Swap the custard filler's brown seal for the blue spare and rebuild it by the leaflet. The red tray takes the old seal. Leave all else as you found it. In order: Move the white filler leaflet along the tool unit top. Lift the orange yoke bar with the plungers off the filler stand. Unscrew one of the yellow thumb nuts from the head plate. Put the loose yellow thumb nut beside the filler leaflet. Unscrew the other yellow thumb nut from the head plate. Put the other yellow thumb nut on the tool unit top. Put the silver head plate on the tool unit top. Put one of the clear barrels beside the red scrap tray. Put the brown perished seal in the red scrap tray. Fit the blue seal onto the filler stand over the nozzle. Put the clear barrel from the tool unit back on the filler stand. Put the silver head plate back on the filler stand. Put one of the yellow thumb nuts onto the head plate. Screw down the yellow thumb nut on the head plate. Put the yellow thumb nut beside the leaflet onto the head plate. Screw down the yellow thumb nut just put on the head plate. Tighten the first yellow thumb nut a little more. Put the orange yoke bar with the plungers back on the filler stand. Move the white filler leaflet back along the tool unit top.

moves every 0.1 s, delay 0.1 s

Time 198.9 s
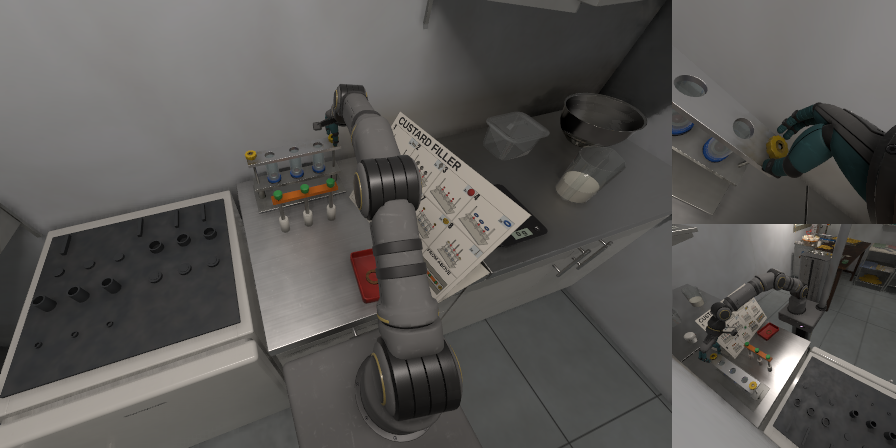C551 R500627436499599510464490593041t513512604i520566606m506566605e525578331 E481552

R502499500501471498500
hold
hold
Rt500504500i500497500m500497500
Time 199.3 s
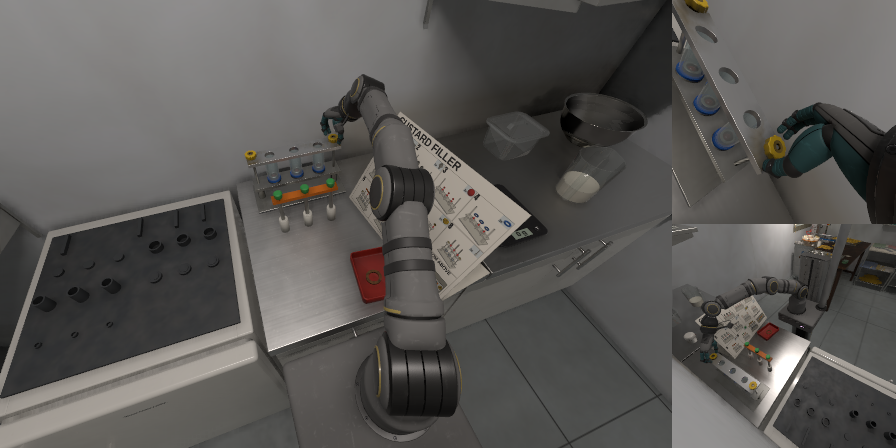C551 R501627436499599511436491576041t513512604i520566606m506566605e528585335 E481552

Rt500506500i500495500m500495500
Ri500495500m500495500
Rt500505500i500494500m500495500
Rt500504500i500494500m500495500
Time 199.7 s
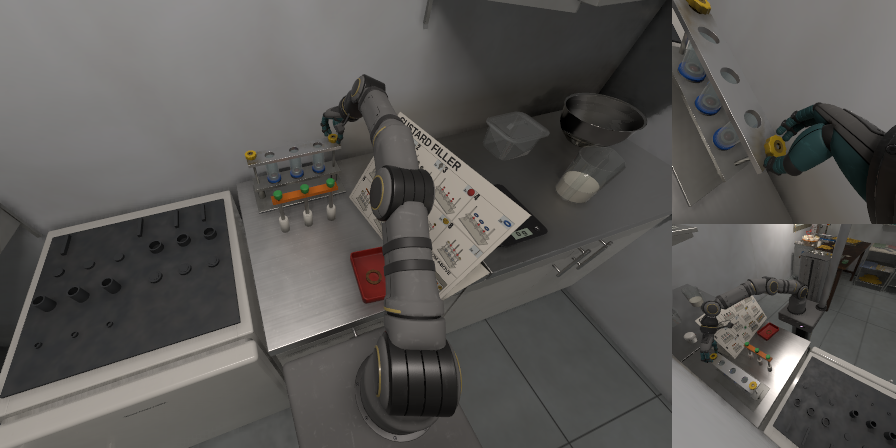C551 R501627436498599511436491576032t513517605i520562606m506562605e528585335 E481552

Rt500499500i500494500m500495500
Ri500494500m500495500
Rt500504499i500497499m500498499
Rt501514497i499495498m499496498
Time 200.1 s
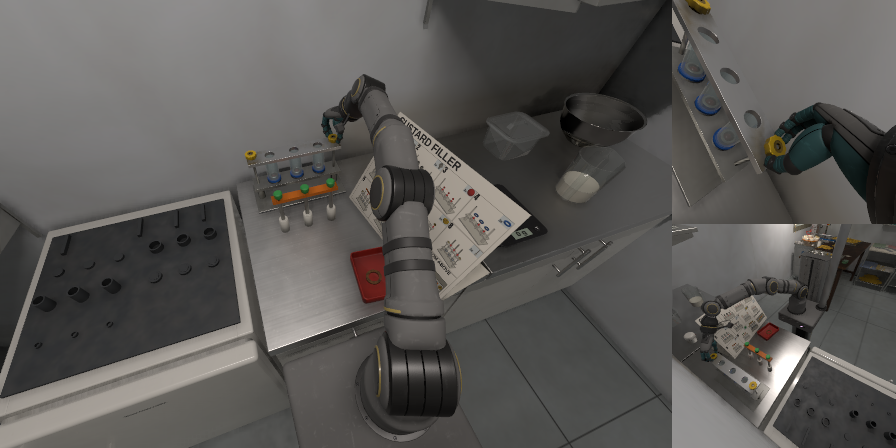C551 R501627436498599511436491576028t513517605i520557606m506557606e528585335 E481552

Rt502522494i499491497m499493497
Rt502523494i499489497m499491497
hold
R500499500500502500500i498488497
R500499500500512501500
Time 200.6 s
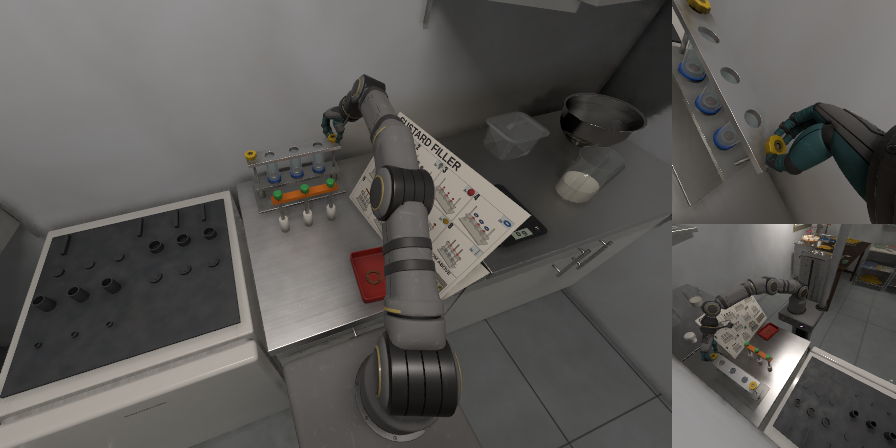C551 R501627436498599511437491577024t512520604i520557605m505556605e528585335 E481552

R500499500500523503500m500491496
R500499500500531504500
R500499500499534504500
R500499500499534503500t505522493
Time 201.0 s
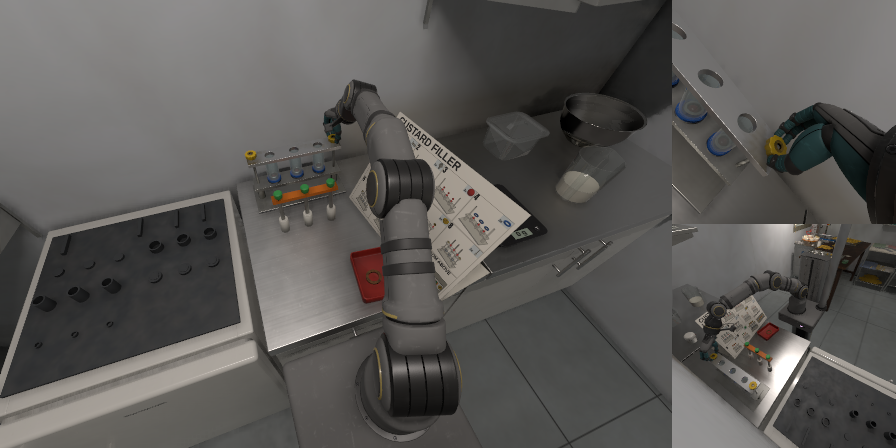C551 R501627436498599510466489593024t510520604i520556606m505557605e524576330 E481552

R500499500499534503500
R500499500500534503500
R500499500500535503500
R500499500500535503500t507521493
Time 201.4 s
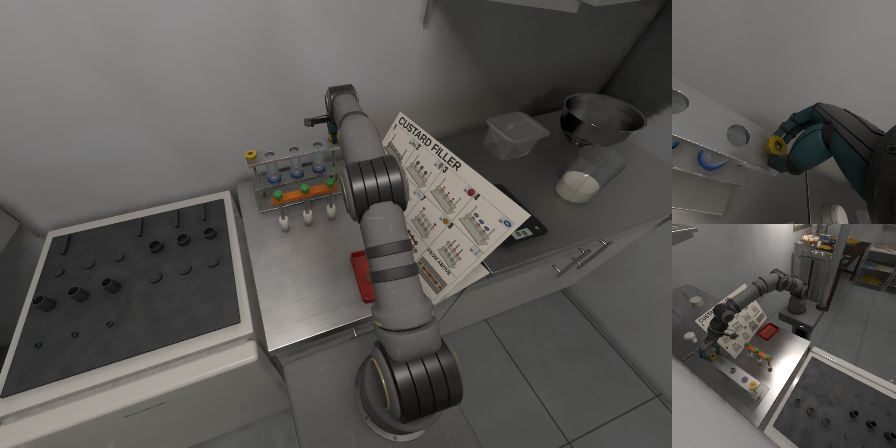C551 R501627436498599510508490599024t510520604i520556606m505557605e513575327 E481552

R500499501500533503500
R500499500500523502500
R500499500t506516496i499491497m500493498
Rt502506499i500497499m500498499
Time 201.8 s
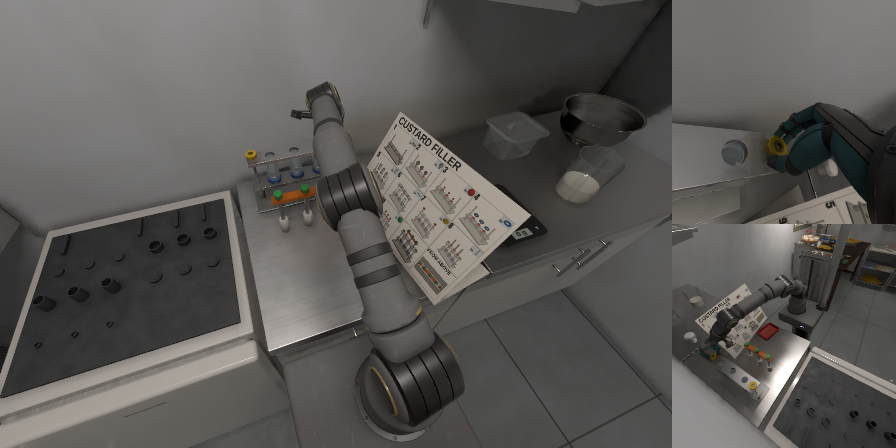C551 R501627436498599511538491592024t510520604i520556606m505557605e507580328 E481552

Rt500499500i500501500m500501500
Ri500502500m500501500
Rt501499500i499502500m500502500
Rt501498500i499503500m500502500
Rt501495500i500507500m500506500
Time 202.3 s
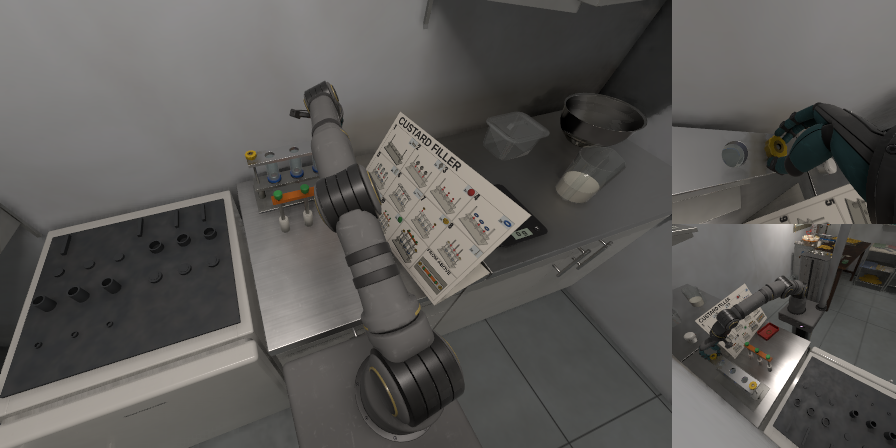C551 R501627436498599511539491592029t509518604i520559606m505560605e506580328 E481552

Rt502493500i500508500m500507500
Rt502495500m500505500
Rt502498500i500502499
hold
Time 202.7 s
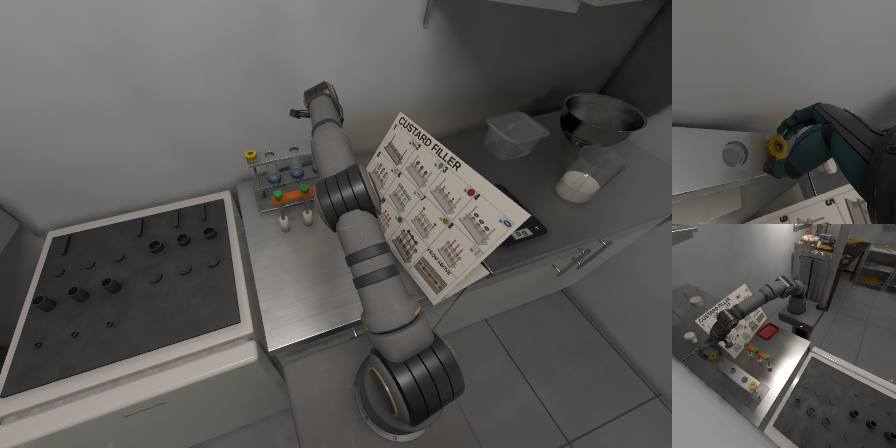C551 R501627436498599511539491592041t512512604i520566605m505566605e506580328 E481552

hold
R498492499500498500500
R494485498500496500500
R486486495500490499500
R479493493500485499500
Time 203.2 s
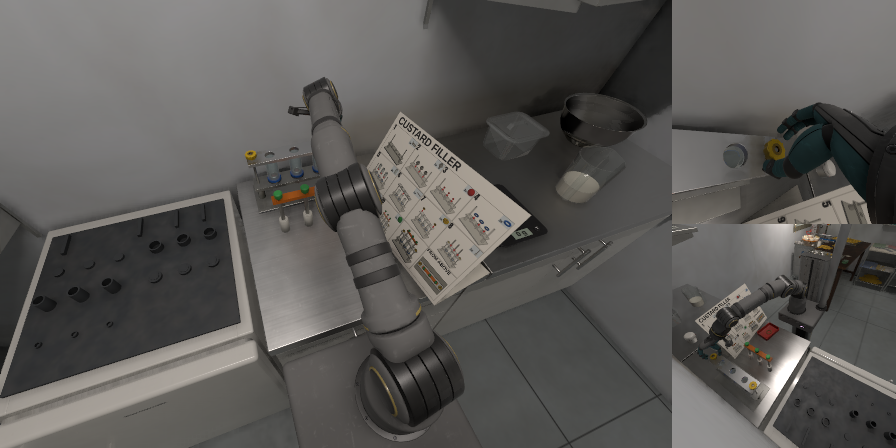C551 R499623435498599511534491594041t512512604i520566605m505566605e507579327 E481552

R474498491500481498500
R472499490500480498500
R470499489500479498500
R470499489500479499500
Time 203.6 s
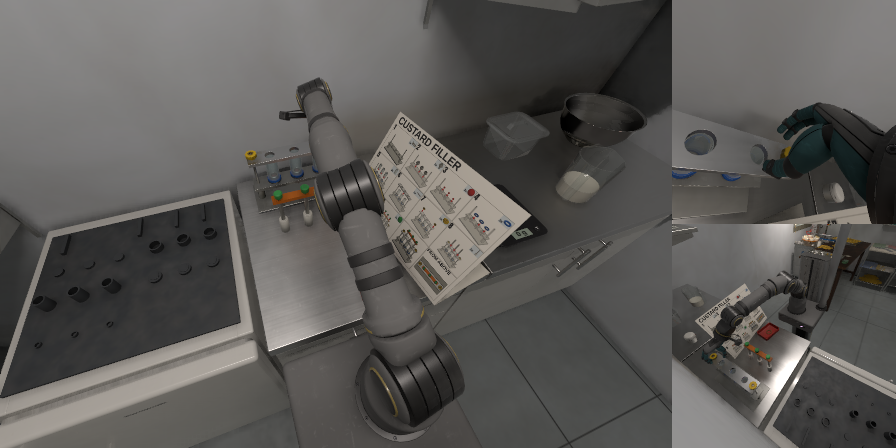C551 R488622432498599510509490599041t512512604i520566605m505566605e507574324 E481552

R470500489500479499500
R471499490500479499500
R471499490500479499500
R470499490501479499500
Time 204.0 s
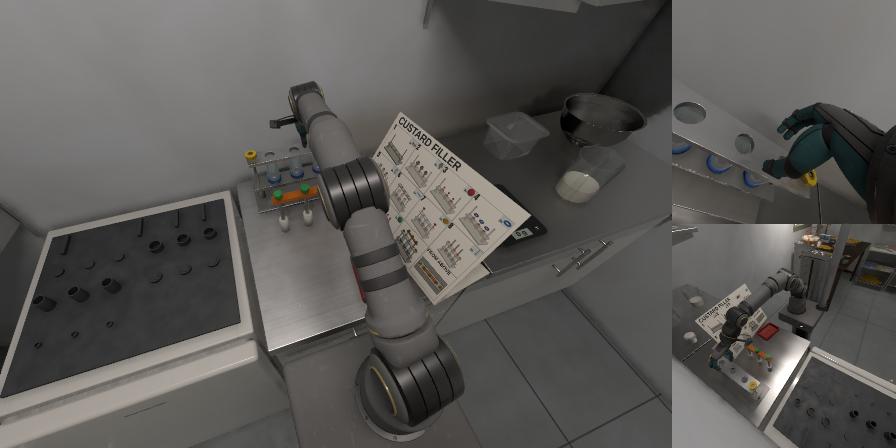C551 R477622428497599510483490598041t512512604i520566605m505566605e508572323 E481552

R471499490501479499500
R470500489501479499500
R471500490501479499500
R471500490501479499500
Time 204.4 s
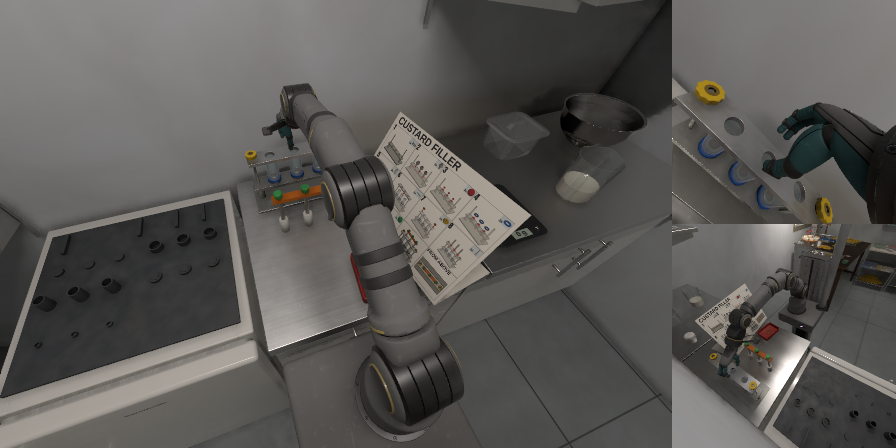C551 R466622424497599511457489590041t512512604i520566605m505566605e509573324 E481552

R471499490501479499500
R470499490501479499500
R470500489501479499500
R471500490501480499500
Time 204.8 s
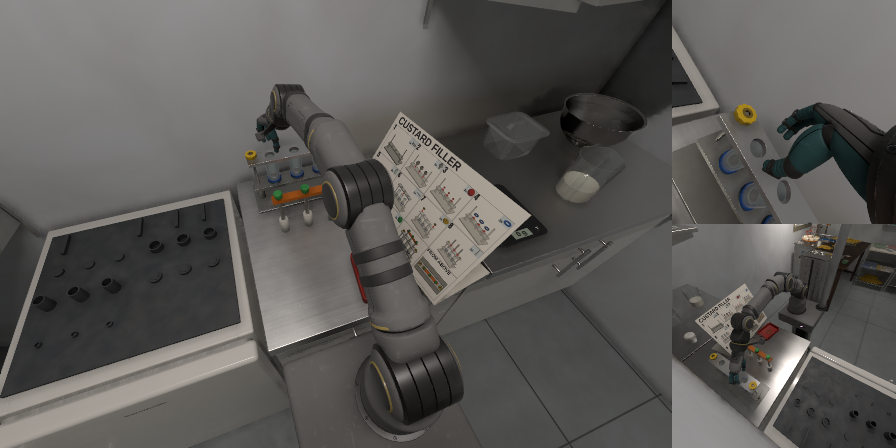C551 R455622421496599511435489575041t512512604i520566605m505566605e509576327 E481552

R472499490501481500500
R474500491501482500500
R480502493501485500500
R487504495501489500500
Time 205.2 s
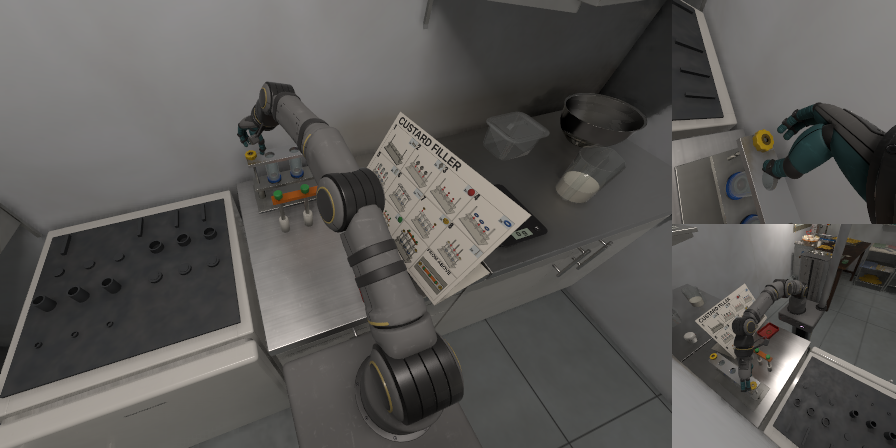C551 R445623418494599511419489558041t512512604i520566605m505566605e506583330 E481552

R493503497
hold
hold
hold
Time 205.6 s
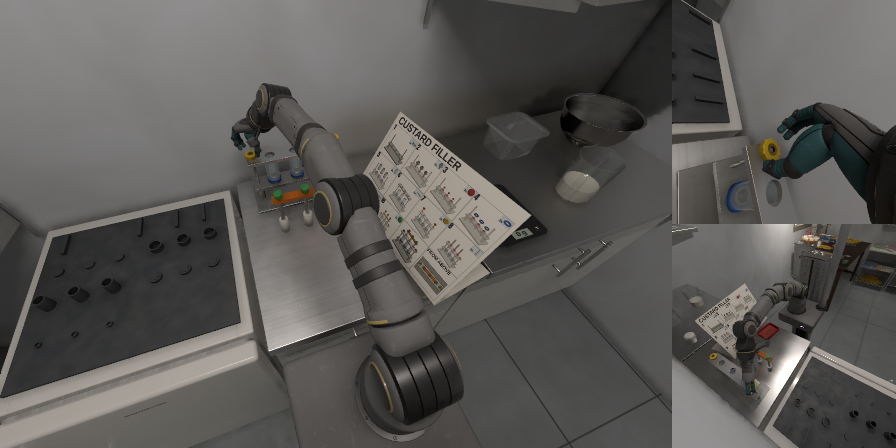C551 R443624417494599511416488554041t512512604i520566605m505566605e506585331 E481552

R501505501
R500510501t501504500i500498500m500498500
R500510500t501506500i500496500m500495500
hold
R501501500t500504500i500496500m500495500
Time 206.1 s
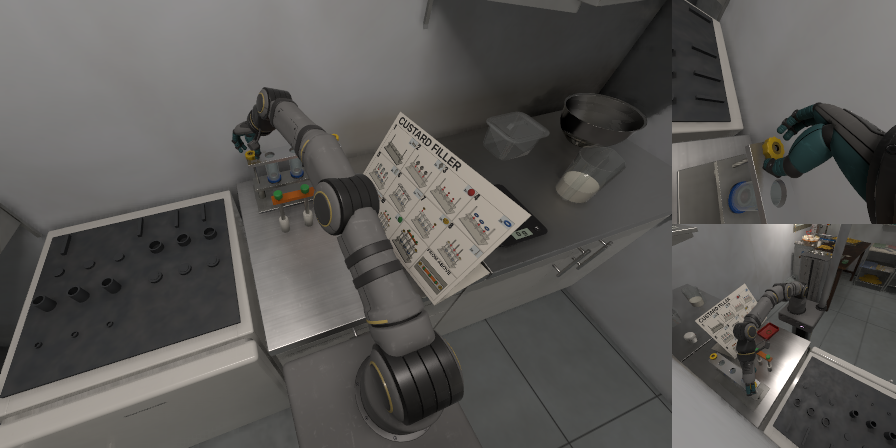C551 R443627417494599511417488554035t513516604i520564605m505563605e506585331 E481552

Rt500499500i500496500m500495500
Rm500495500
Ri500497500m500495500
Ri500497500m500498500
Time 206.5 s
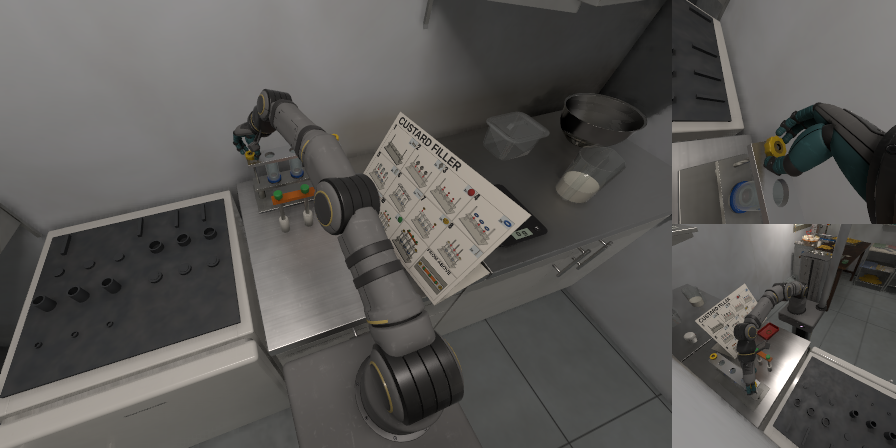C551 R443627417493599511417488554030t513516604i520559605m505557605e506585331 E481552

Ri500497500m500501500
Ri500497501
R501499500500502500500i500497501
R500499500499512501500t500505500i500499500m500497499
R500500500498525503500t501511498i499497498m500494498
R501500500498534504500
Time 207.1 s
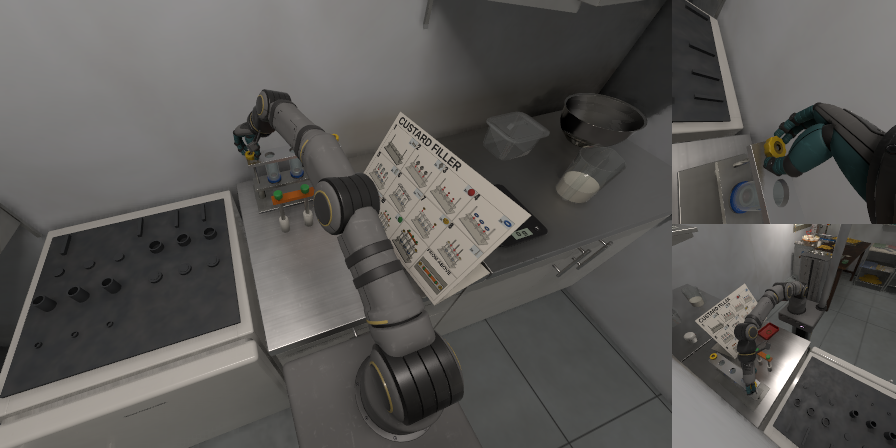C551 R443627417494599511422488561028t512516604i520556606m505557605e505582328 E481552

R501499500498537504500t502510498i499497499
R501499500498537504500t504511498i499496499m500494498
R501499500498537504500t504513498i499494499m499493498
R500499500498538504500t505515497i499493498m499492497
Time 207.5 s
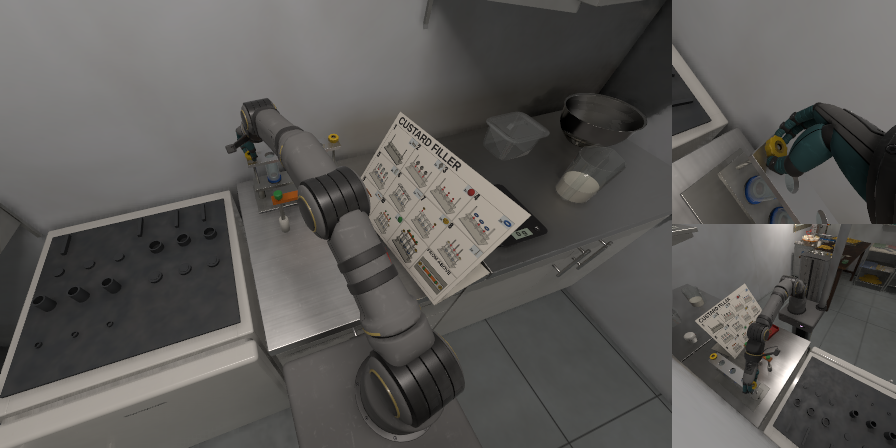C551 R443627417494599511452488587025t510518604i520556605m506557605e500577323 E481552

R500498500499536504500t505517496i499492498m499491497
R500498500500525503500t505519495i499491497m500490496
Rt504514497i499493498m500492497
R500498500500504500500t502505499i500498499m500497499
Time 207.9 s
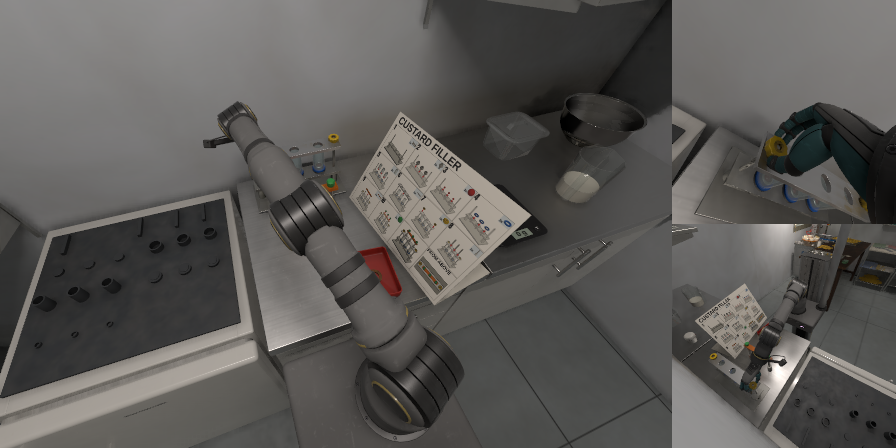C551 R443627417493599511494488599024t510519604i520556605m505556605e490580318 E481552

Rt501499500i500501500m500501500
Rt501499500i500502500m500501500
Rt501498500i500503500m500502500
Ri500503500m500502500
